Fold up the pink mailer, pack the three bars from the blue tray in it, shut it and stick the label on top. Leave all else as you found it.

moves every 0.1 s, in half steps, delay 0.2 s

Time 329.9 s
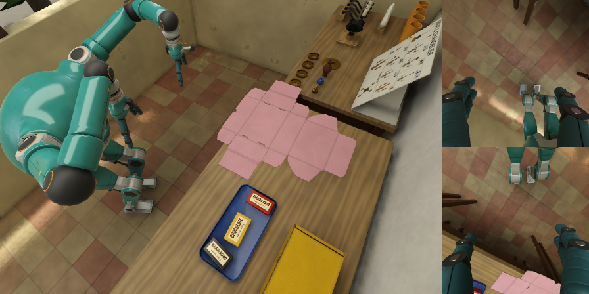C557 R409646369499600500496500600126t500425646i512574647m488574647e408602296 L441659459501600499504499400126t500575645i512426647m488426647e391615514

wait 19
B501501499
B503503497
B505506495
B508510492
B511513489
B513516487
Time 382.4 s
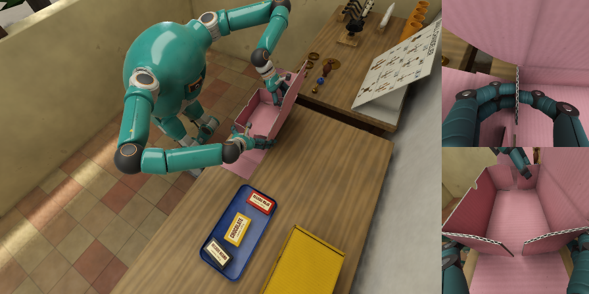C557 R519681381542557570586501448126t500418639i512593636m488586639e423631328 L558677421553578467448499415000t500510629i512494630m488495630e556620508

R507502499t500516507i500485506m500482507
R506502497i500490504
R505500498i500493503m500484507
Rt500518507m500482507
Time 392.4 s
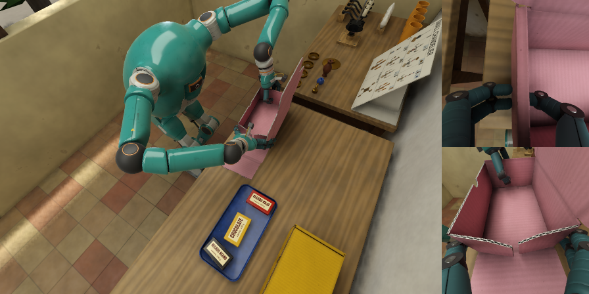C557 R520681380542557570586501448126t500417641i512583641m488581642e424631328 L546681429528593476445495416006t500512625i512489626m488489626e553611512

L502500501t500491496i500507498m500508498
Lt500489495i500508497m500509497
Rt500506503i500493503m500497502
Rt500502501i500497501m500499500 L500504500t500490495m500508496
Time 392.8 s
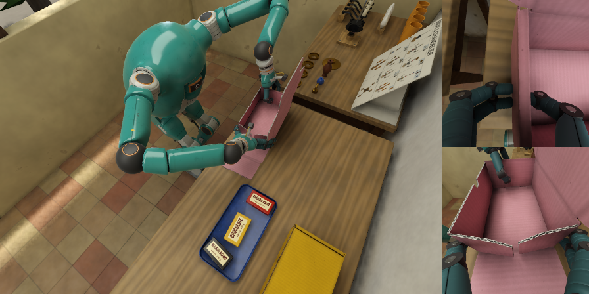C557 R520681380542557570585501448126t500417641i512583641m488581642e424631328 L546681429527593476445495416005t500512627i512490628m488490629e553611513

R497498496t500499500i500501500m500500499 L500506500t500492496i500506497m500507497
R489488483500500500500t500498499i500502499m500502499 L500508500t500493497i500505497m500506497
R478476470500502500500t500497498i500503498m500504498 L500508500t500494497m500505497e498496499
R467470469 L500508500t500495497i500504497m500505497
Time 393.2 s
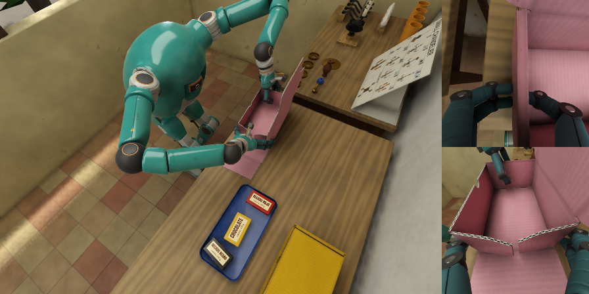C557 R519680378542557570585501448126t500416640i512585640m488582641e422630328 L546682429527593476446495416005t500512628i512490629m488490630e553612512

R459468478501500498500t500497498m500503498 L498506499t500496498m500504498
R451466499505500496500t500497498m500503498
R449462523509500496500 L499502502t500497499
R474442536513500493500i500501500
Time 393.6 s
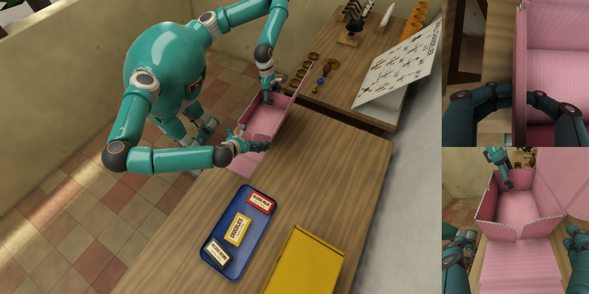C557 R510673374544556570585500447126t500412638i512587638m488586639e412626328 L546684429527593476445494416005t500512628i512490629m488490630e553611512

R506424540514500491500m500501499
R514446525510500494500
R506480510e506492501
hold
